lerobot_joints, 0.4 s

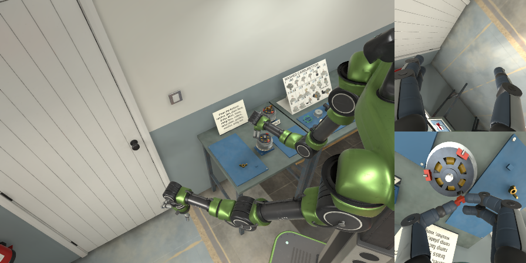R joints 26 10 81 -37 -74 -111, 484 -487 958, 0 0 -100, -1 100 0, 9, tips 0 -14 128, 12 15 130, -12 10 129. L joints 0 38 50 0 -99 0, 727 220 1018, 48 0 -88, -88 0 -48, 126, tips 0 75 145, 12 -74 147, -12 -74 147. Torso joints 833. Base. Camera 211 614 2184, 40 -58 -71, -89 -43 -15
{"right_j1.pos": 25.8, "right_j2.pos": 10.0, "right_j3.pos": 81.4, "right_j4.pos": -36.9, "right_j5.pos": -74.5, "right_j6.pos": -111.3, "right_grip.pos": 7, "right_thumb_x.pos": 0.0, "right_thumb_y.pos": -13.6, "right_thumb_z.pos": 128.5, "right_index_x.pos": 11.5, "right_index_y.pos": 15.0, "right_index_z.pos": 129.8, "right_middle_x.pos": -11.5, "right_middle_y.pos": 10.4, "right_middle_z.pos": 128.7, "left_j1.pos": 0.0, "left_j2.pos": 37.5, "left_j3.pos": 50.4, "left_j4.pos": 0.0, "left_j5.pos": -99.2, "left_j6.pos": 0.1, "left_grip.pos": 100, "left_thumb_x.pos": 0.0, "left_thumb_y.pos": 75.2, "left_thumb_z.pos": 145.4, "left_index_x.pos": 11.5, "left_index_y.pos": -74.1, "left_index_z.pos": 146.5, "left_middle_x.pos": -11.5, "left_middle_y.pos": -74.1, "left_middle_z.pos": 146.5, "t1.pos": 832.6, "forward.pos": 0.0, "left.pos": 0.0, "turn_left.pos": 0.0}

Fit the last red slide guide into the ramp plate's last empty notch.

{"right_j1.pos": 26.7, "right_j2.pos": 11.8, "right_j3.pos": 77.0, "right_j4.pos": -35.8, "right_j5.pos": -75.2, "right_j6.pos": -109.2, "right_grip.pos": 0, "right_thumb_x.pos": 0.0, "right_thumb_y.pos": -10.6, "right_thumb_z.pos": 126.7, "right_index_x.pos": 11.5, "right_index_y.pos": 9.3, "right_index_z.pos": 127.1, "right_middle_x.pos": -11.5, "right_middle_y.pos": 10.3, "right_middle_z.pos": 128.8, "left_j1.pos": 0.0, "left_j2.pos": 37.5, "left_j3.pos": 50.4, "left_j4.pos": 0.0, "left_j5.pos": -99.2, "left_j6.pos": 0.1, "left_grip.pos": 100, "left_thumb_x.pos": 0.0, "left_thumb_y.pos": 75.2, "left_thumb_z.pos": 145.4, "left_index_x.pos": 11.5, "left_index_y.pos": -74.1, "left_index_z.pos": 146.5, "left_middle_x.pos": -11.5, "left_middle_y.pos": -74.1, "left_middle_z.pos": 146.5, "t1.pos": 832.6, "forward.pos": 0.0, "left.pos": -0.1, "turn_left.pos": 0.0}
